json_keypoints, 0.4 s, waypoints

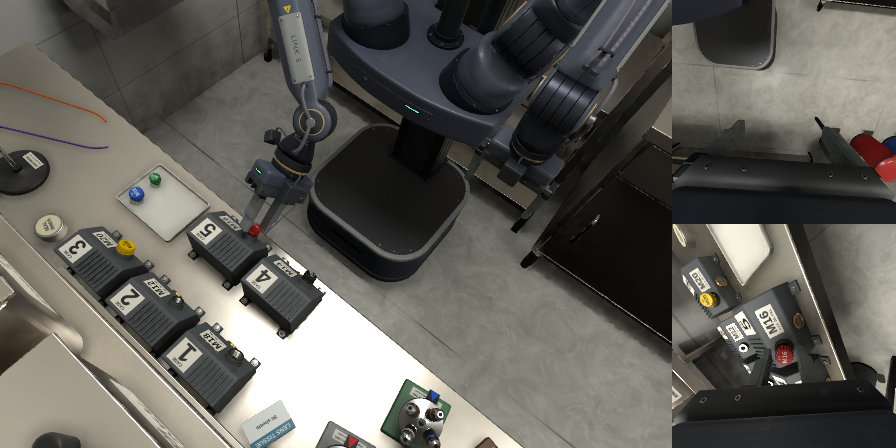R 626 17 77, 71 0 -71, -66 36 -66, 35. L 316 325 164, 0 0 -100, 0 100 0, 110. Camera 893 351 840, -42 -26 -87, -64 77 8
{"right": {"points": [541.1, 16.7, 161.8, 643.7, 6.7, 94.7, 607.8, 26.5, 58.9]}, "left": {"points": [316.5, 325.2, 284.3, 316.3, 390.3, 164.3, 316.2, 260.3, 164.3]}}

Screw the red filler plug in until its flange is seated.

{"right": {"points": [540.6, 16.5, 161.8, 641.4, 32.0, 92.9, 609.6, 1.2, 61.0]}, "left": {"points": [316.3, 325.2, 284.2, 316.2, 390.3, 164.3, 316.1, 260.3, 164.2]}}
